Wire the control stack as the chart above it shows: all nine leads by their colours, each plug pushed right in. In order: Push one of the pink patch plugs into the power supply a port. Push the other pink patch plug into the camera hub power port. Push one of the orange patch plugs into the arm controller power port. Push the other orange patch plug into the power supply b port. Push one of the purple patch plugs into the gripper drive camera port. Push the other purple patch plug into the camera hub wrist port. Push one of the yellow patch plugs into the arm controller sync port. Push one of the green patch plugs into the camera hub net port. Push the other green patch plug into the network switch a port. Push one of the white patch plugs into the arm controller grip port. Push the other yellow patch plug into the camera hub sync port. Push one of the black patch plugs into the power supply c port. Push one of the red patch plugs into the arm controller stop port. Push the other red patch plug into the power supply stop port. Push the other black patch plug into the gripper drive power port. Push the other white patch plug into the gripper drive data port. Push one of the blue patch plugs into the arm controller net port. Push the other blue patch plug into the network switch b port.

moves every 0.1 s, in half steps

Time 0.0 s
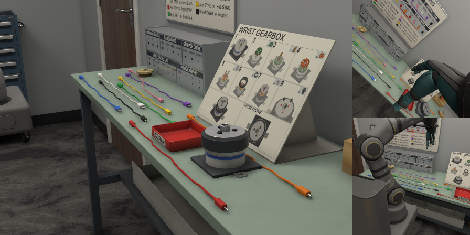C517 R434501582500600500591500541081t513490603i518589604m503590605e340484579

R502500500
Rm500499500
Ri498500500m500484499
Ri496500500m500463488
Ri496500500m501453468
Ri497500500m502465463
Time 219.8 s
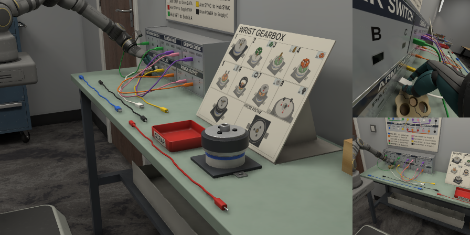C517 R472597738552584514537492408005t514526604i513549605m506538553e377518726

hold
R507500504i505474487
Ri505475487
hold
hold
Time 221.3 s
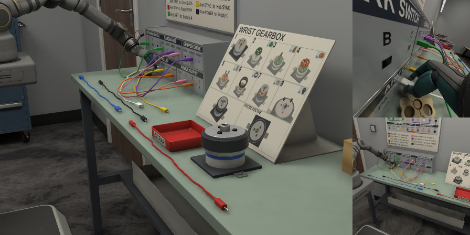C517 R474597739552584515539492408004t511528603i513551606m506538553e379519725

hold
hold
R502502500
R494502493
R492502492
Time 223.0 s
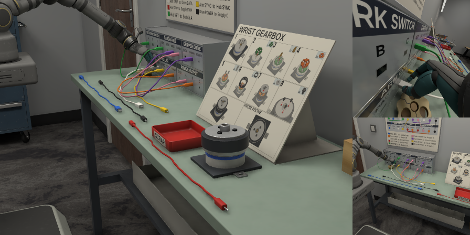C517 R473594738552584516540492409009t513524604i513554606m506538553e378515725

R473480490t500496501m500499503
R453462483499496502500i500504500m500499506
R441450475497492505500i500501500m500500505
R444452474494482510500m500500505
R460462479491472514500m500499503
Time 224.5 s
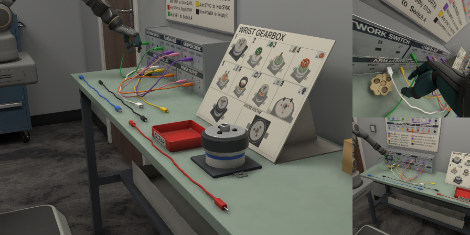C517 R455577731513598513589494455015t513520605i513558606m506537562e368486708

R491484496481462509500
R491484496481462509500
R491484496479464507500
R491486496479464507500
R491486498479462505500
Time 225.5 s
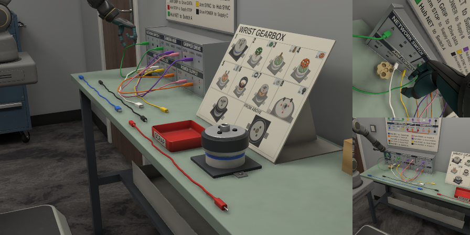C517 R450570729507598484599495516015t513520605i513558606m506537562e366479697

R489486496479462497500
R487486497480462494500
R487486497478462493500
R487486497480464493500
R491490496484472494500
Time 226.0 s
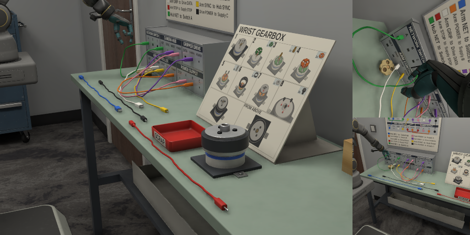C517 R448567728519594471589496545015t513520605i513558606m506537562e363477695

R493492498491480496500
hold
R500498498498496500500
hold
hold
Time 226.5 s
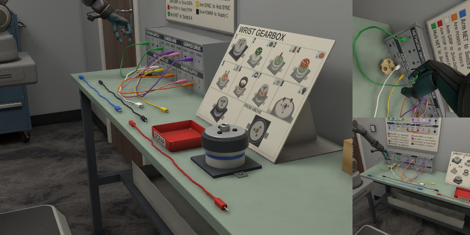C517 R447566727522593470586497551015t513520605i513558606m506537562e362476694

hold
B498496500
B493486500
B486472500
B480460500
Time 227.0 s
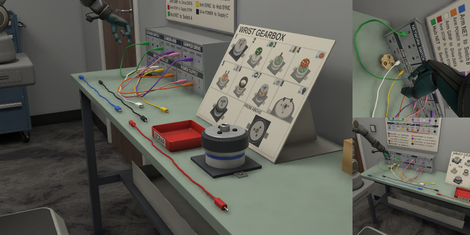C517 R447566719522593469586497551015t513520605i513558606m506537562e361476687

B477453500
B477453501
B480459501
B485471500
B493486500
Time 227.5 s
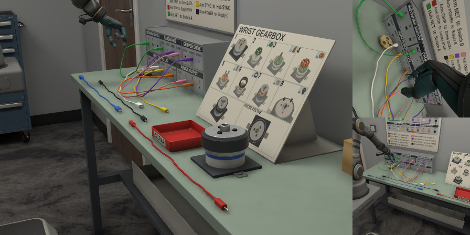C517 R445566696522593470586496551015t513520605i513558606m506537562e360476663

hold
hold
hold
hold
R519500458501500498500t500503500i500497500
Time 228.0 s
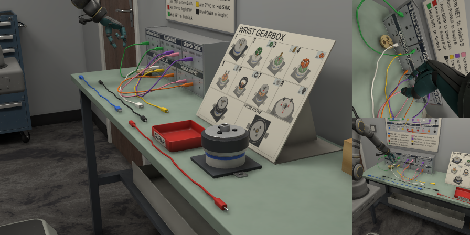C517 R445566696522593470586496551015t513521605i513558606m506537562e360476663

R537502423501500496500t500506499i500494499
R544504407502500493500t500502500i500498500
R538502419504500491500
R531504431504500491500
R530504429504500491500
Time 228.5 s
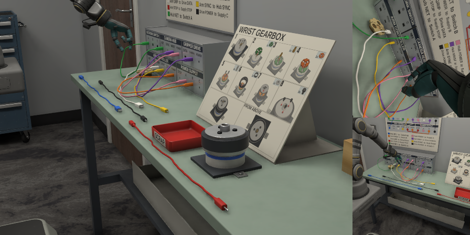C517 R453567678527592472585490551010t513523605i513556606m506537562e361476660

R535504422504500489500
R538502419505500486500
R543500412507500486500
R548500400507500486500
R552502389507500486500
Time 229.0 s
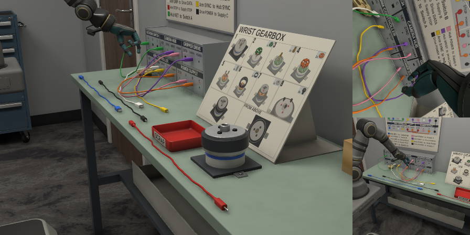C517 R463568658536590475584480550011t513523605i513556606m506537562e368477642

R553502387
R555502386
R553502388499500502500
R553504388498500507500
R554506390495500512500
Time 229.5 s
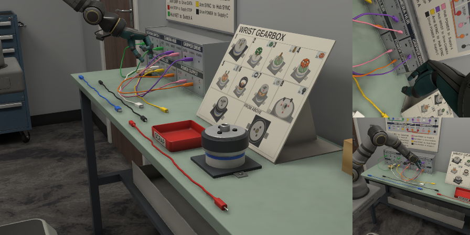C517 R475568632536590476584480550011t513523605i513556606m506537562e373485623

R553516395493500514500
R550528402492500516500
R543546414492500516500
R536562428493500514500
R529574442495500512500
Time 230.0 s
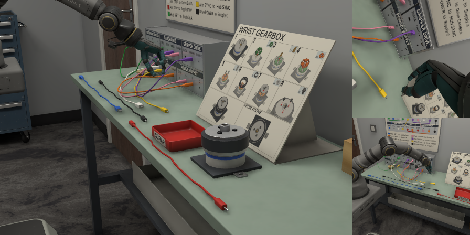C517 R485578611525593471586493551011t513523605i513556606m506537562e381499614

R525580451496500507500
R520568462
R512550474
R507526486
R503510495
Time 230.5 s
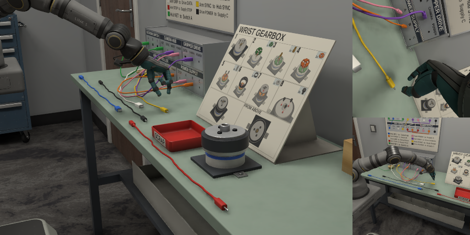C517 R488591604522593470586496551011t513523605i513556606m506537562e387513611

hold
hold
R499524504500504500500
R496548509500506502500
R496560509
R498554507500504500500
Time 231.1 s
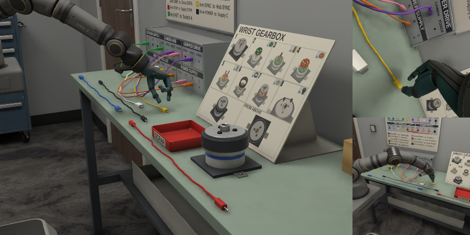C517 R488597606521593469587496549011t513523605i513556606m506537562e389516612

R499544502
R499536502
R499520502
R500508502
hold
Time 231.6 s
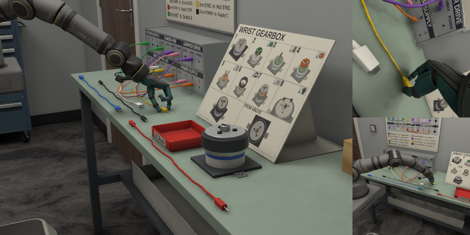C517 R488604606521593469588496548010t511523604i513556606m506537562e390519612

hold
hold
Rt502504500i500494500
hold
Rt501505500i500493500
Rt502506500i501493500
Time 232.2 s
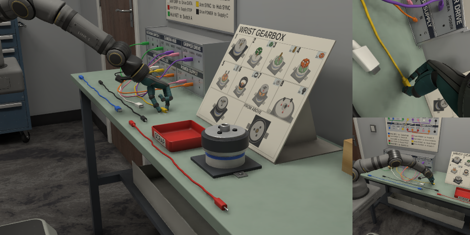C517 R487604606521593469588496548006t511525605i513549606m506537562e390519612

Rt502506500i501493500
Rt502507500i501493499
Rt502507498i501493497
Rt503516495i503485494m500500498
Rt504524490i504478489m500500497
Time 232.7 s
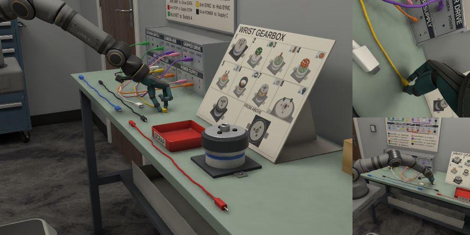C517 R488604606521593469588496548002t511527605i515545606m506537561e390519612

Rt505526489i504478488
R499502502t505526489i503477488m500500497
R500492500t506525490
R500476500m500500497
R500458500t506522492i504480491
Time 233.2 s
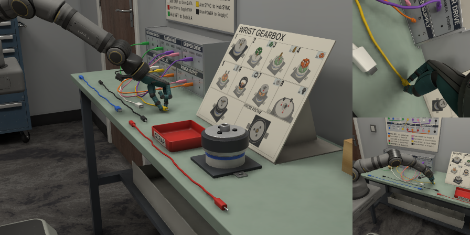C517 R488601606521593469588496548001t510527605i514545606m506537557e390518612

R500458500t506515495i503486495m500500497
R500474500t506513496i502488496
Rt505513496m500500498
Ri498487495m500501498
Rt504512497
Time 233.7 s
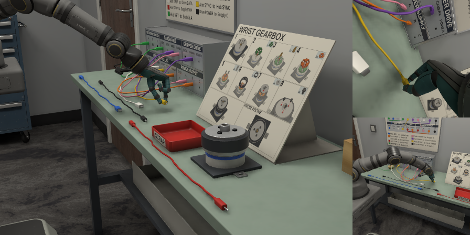C517 R488597606521593469588496548002t512528605i513547606m506537553e389515612

hold
hold
R488498501500484502500
R473496500500468502500t501513496
R463494499500458502500
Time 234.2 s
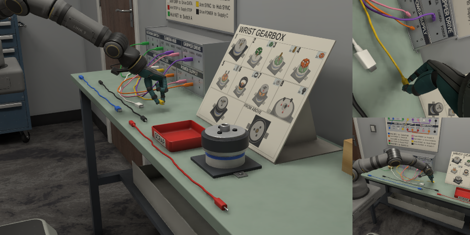C517 R485597606524593472581497558003t513527605i513546606m506538553e386516608

R463492499500456502500t501515495i503485494
R463492501500454502500t501518494i503482493
R465492500500454502500t502520492i504480491
R465492498500454502500t503522491i502478489
R465494498500456502500t504523490i503476488
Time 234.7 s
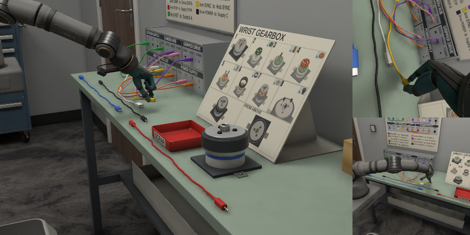C517 R477595606531593482556498583002t511528605i514546606m506538553e378521598

R463494501501456504500t505524490
R464494503501456504500i505475488
R465494500501456504500t504522491i504477489
R465496500500456502500t505524490i505475488
R465496500500456502500
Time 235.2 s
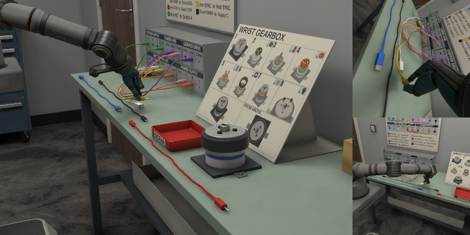C517 R468594607534594493524499597002t512528604i513546606m506538553e376525595

R466494502499456502500
R466494502499454504500t504524490
R465494500499456502500
R465494500499456502500t503522492i505477489
R466494502499456502500t503524490i505475487
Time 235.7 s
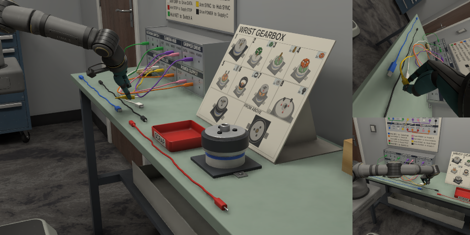C517 R460593607533594504488500599002t513528605i513546606m506538553e377527595

R466494502499456502500
R467496502499458502500t502518494i504481492
R473496500499464502500t501515495i503483493
R482496500499474502500t501517494i504481492
R490498500499486502500t500520492i504478490
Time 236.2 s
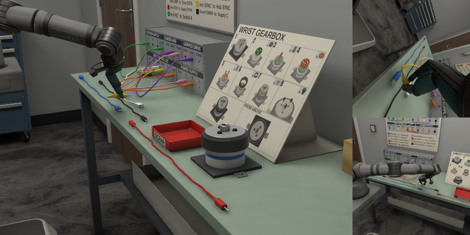C517 R454592608529595512461500592002t514528605i513547606m506538553e379528597

Rt501522492i505476489
Rt501524490i505474487
hold
Rt500523490
hold
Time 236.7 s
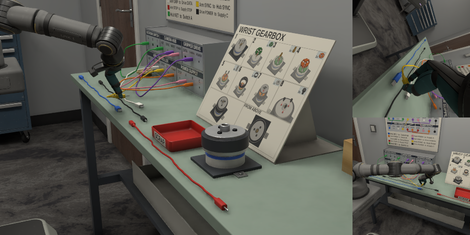C517 R453592608529595512460500592001t514529604i514547606m506538553e380528597

B505500500
B518501500
B533502500
R507502504 B540503500
Rt500519493i504477489 B536503500
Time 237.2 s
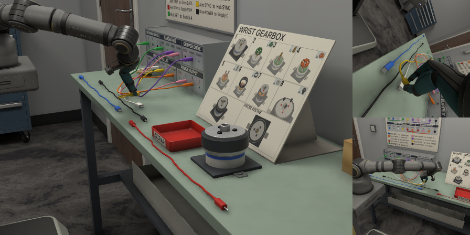C517 R466592614528595512460500592001t511529604i514547606m506538553e390529602

Rt500512496i503483493 B522502500
Rt501510497i502486494
Rt503511497
Ri502487495
Rt503513496
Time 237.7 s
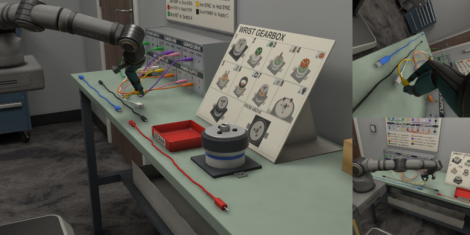C517 R469592615529595512460500592003t510527605i514546606m506538553e395528605

hold
hold
hold
hold
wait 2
R479498532
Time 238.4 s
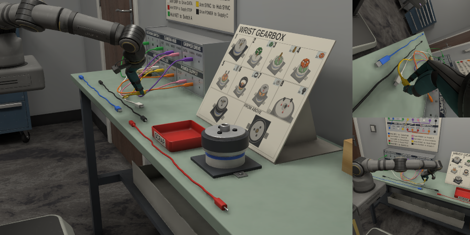C517 R469592615529595512460500592002t510527605i513546606m506538553e395528605

R456498564
R436498585500502500500
R433498588t504515495i503485494
R433498590t504517495i503482493
R435498590500500502500t504519493i503480491
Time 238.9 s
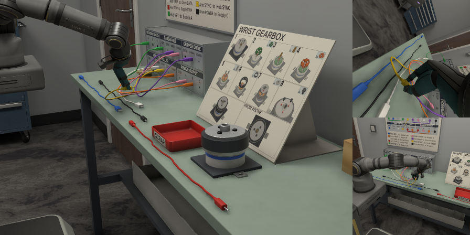C517 R455592634529595511461501592002t510528604i516545606m506538553e383517599

R435500590t505521492i502479490
R435500590500502502500t506523491i502477488
R435498590t508521492i503479490e475472498
R437498587t508523491i504478489e480474501
R437498587t509525490i504477488
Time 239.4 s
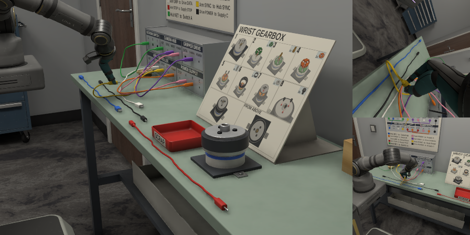C517 R440591655529595511462501593001t508528604i514545606m506538553e377509598

R437498587t508518494i503483493
R439494589502502501500t508512497i502489496
R443486588t508513497
R457468586t506513496
R474448582
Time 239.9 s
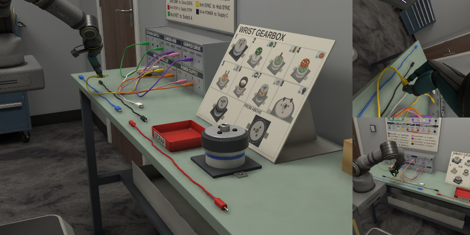C517 R427588675528595511463500593003t513527605i515546606m506538553e376501603

R502434576t503513496
R525432568
R554444561t503515495i501485494
R575462556t503513496i501487495
R590476550t503515495i502485494
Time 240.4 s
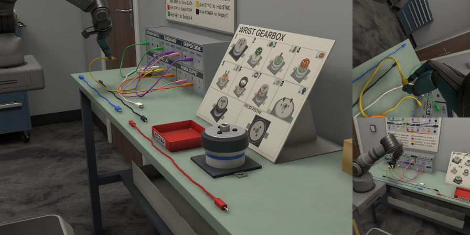C517 R437575690528595511463500593003t513527605i514546606m506538553e384496611

R598482547500500500500t503518494i503483493
R597486545t503520493i502480491
R597488545t504522492i502478490
R595490543t504524490i504477488
R592494542t504525490i504476488
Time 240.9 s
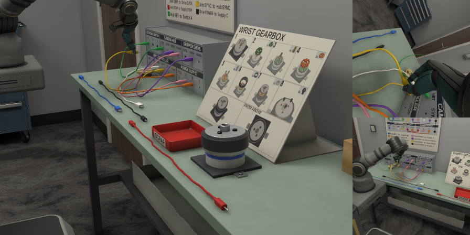C517 R459572700527596511463500593002t512527605i514545606m506538553e400502624

R585500539i505476488
R577508537
R567510531
R557508525
R545504518
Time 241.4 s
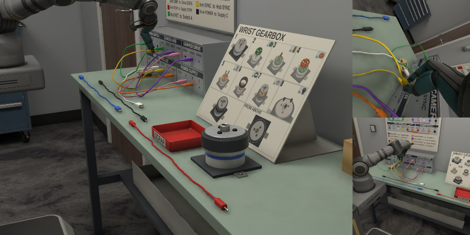C517 R475574708527596511463500593002t512527605i514545606m506538553e410512637

R532502513
R520502507
R515500505t504522491i504479490
Rt503515495i503486494
Rt503513496i502488495
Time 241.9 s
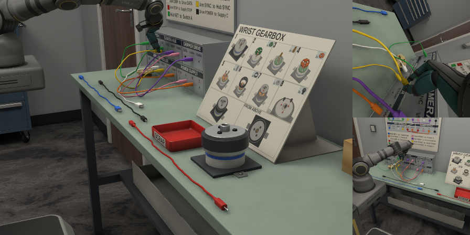C517 R480574709528595511463500593002t512528605i516546606m506538553e412516642

hold
R500498500
hold
hold
hold
hold
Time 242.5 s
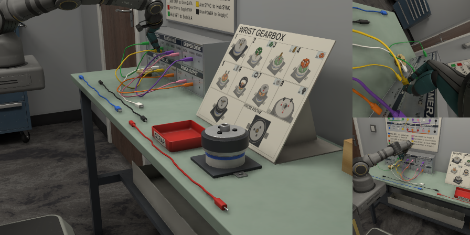C517 R480574710528595511463500593002t513527605i513547606m506538553e412516642

R503500503504500491500
R508500508508500482500
R511500510508500482500
R512500507505500486500
R512502505t501512496
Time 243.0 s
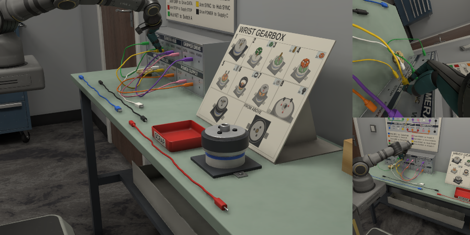C517 R482574711537592514463500593002t513527605i513547606m506538553e412515640

R514500505
hold
hold
Rt501515495i503485494
Rt501518494i503483493
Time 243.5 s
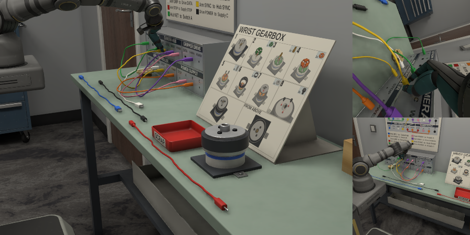C517 R483574712538591515463500593003t513527605i514546606m506538553e412516641

Rt501520493i503480491
Rt501517494i501483492
Rt501518494i502482492
Rt502520493i504480492
Rt502522491i504478490
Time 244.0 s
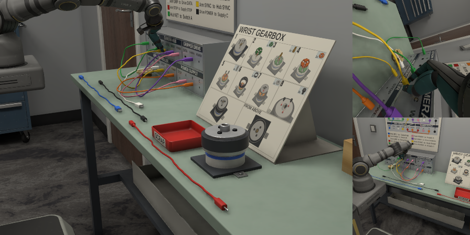C517 R483574712538591515463500593002t513527605i513546606m506538553e412516641

Rt502524490i505476488
Rt503529487i506471484
R501500498500496500500t503532485i506469481
R503500497500494500500t504533484i507469481
R510500500
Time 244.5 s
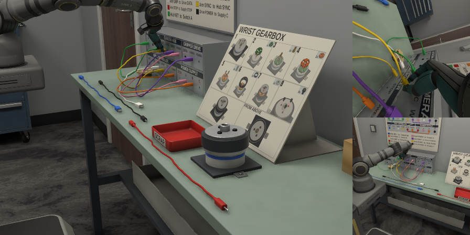C517 R483574711538591515461500592002t512527605i514545606m506538553e412517641

R515500503
R520502506
R520502506
R522500507
R524502507
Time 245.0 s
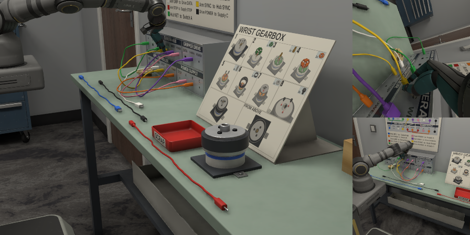C517 R485574712537591516460500592002t514527605i514545606m506538553e414519645

R522504505
hold
hold
hold
R502502500
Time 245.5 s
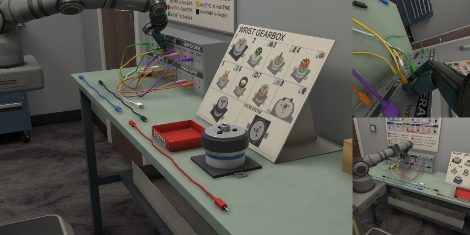C517 R486574713537592516460500592002t516527605i514545606m506538553e414520647

R493502496
R493500496
R495500497
Rt503526488i505474486
Rt504527488
Rt504530486i506471483
Rt505533484i507468481
hold
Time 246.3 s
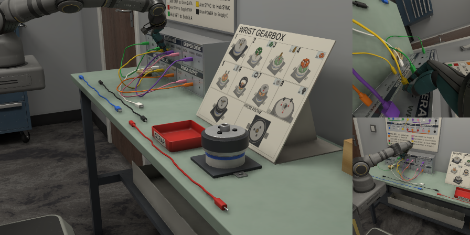C517 R486574712538591516461500592002t513528605i514545606m506538553e413518644

Rt503525489i505475487
R500500500t501509498i502491497
Rt500499500i501500500
Rt500498500i500501500
R500500500t500498500i499501500
R500498500t500498499i499502499
